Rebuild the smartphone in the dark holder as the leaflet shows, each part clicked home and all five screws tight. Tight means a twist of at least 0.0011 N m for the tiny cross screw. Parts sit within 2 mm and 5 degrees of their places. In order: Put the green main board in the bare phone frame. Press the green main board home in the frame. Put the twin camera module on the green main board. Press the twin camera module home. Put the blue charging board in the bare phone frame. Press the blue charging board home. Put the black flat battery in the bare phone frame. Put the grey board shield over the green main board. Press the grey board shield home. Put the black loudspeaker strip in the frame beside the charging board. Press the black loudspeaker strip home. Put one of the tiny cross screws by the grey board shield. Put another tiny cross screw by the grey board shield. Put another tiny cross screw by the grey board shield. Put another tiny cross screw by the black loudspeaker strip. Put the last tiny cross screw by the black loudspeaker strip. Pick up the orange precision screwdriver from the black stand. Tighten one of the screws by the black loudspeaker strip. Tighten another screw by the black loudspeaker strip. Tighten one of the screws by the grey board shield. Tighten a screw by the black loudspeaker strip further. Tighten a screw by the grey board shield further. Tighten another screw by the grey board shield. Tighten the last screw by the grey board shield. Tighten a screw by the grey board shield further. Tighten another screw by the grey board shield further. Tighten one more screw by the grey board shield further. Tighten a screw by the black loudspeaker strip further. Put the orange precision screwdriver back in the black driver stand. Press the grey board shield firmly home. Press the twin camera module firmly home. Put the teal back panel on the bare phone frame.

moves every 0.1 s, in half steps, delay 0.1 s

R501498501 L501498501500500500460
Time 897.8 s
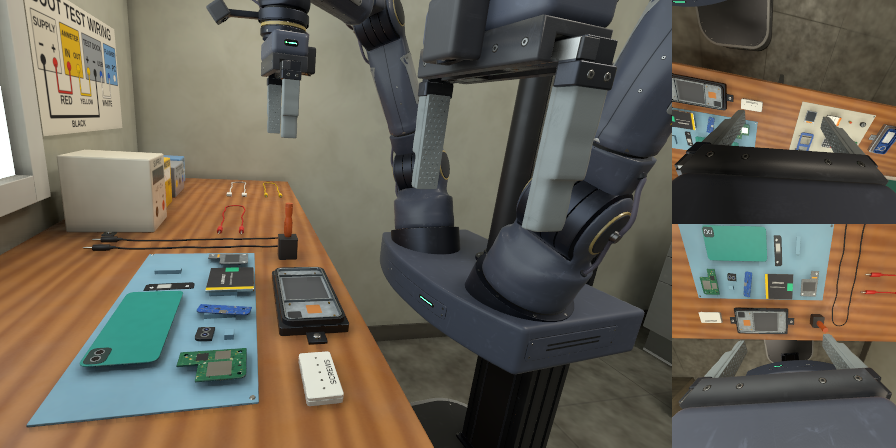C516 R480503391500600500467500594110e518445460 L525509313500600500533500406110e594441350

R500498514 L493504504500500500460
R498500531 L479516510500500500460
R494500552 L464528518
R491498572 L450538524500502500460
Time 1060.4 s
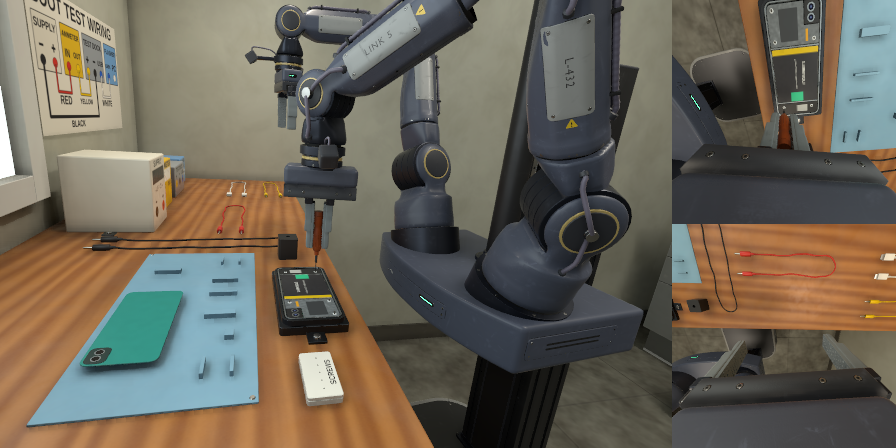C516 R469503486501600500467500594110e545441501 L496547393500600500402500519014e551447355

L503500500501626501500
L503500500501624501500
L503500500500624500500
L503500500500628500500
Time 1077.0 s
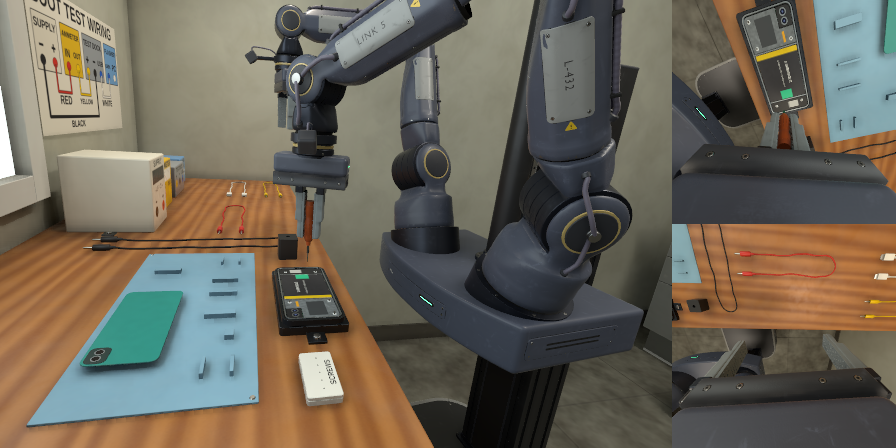C516 R469503486501600500467500594110e545441501 L492542392500600500400500493014e551447356

L494496497500394500500
L494498497500396500500
L496498499499394501500
L496500499500396500500
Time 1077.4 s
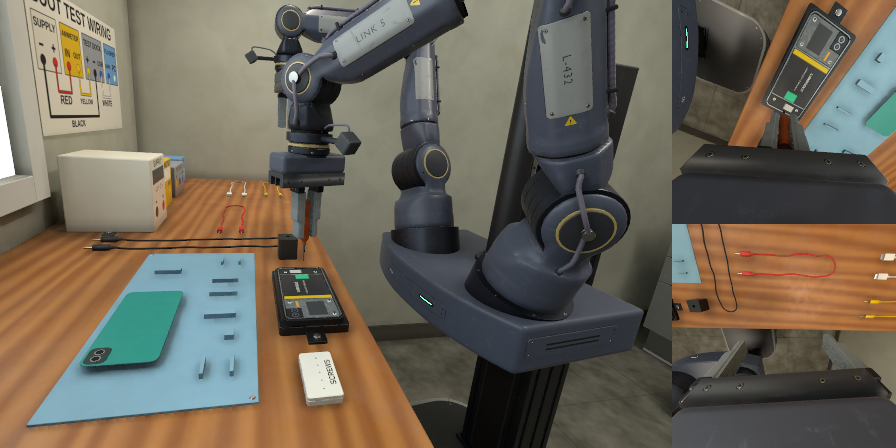C516 R469503486501600500467500594110e545441501 L490542391500600500432500427014e551445361

L494500497500394500500
L494500497500394500500
L494498497500394500500
L494498497501394501500
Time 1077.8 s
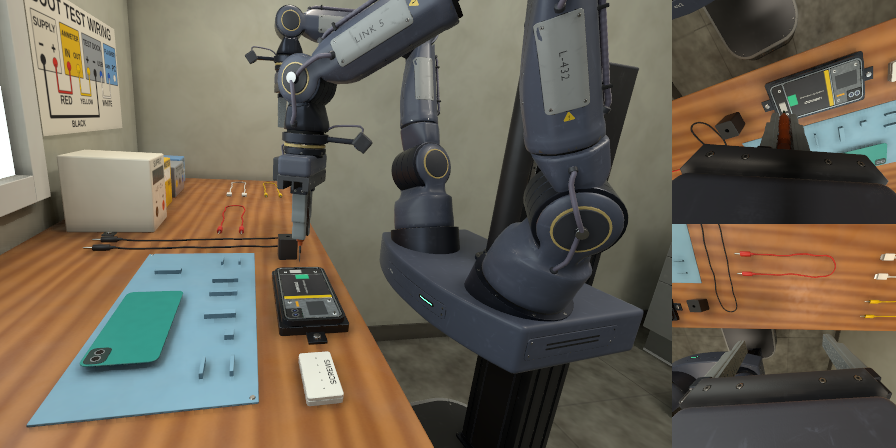C516 R469503486501600500467500594110e545441501 L489542391500600500500500400014e552444366

L494500497501392501500
L494500497500394500500
L494500497500396500500
L494500497500394500500
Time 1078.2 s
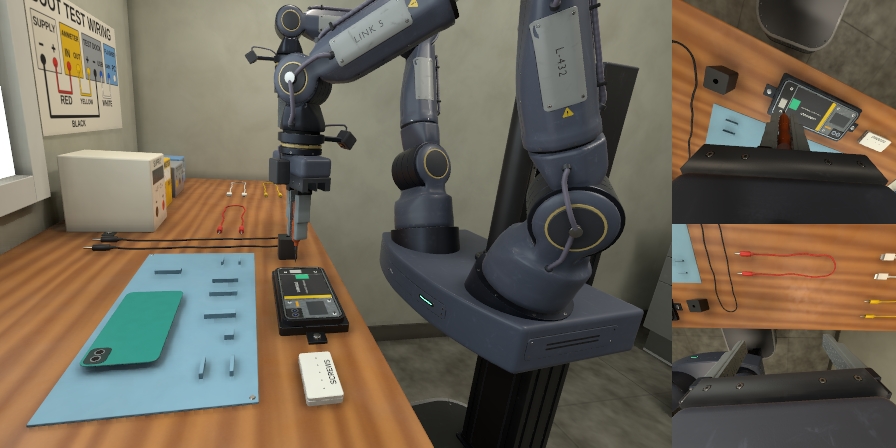C516 R469503486501600500467500594110e545441501 L487542391500600500568500427014e552443371

L496502499500392500500
L494502497500394500500
L494502497499396501500
L494502497499394501500
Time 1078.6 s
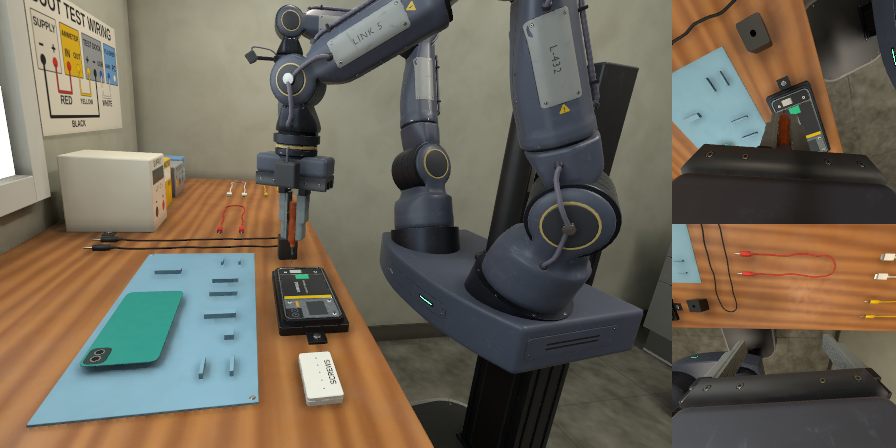C516 R469503486501600500467500594110e545441501 L485543390500600500600500494014e551443378

L496502499500396500500
L497502497500392500500
L497502497500394500500
L497504497501398501500
